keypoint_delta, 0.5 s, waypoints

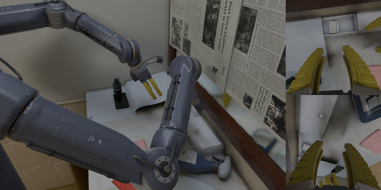R 115 546 682, -6 98 19, -83 5 -55, 62. L 36 514 826, 46 88 11, 24 0 -97, 56. Camera 647, -2 54 84, 100 4 0

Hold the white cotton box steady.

R517505374444504538492495405 L500500500499500504501500496
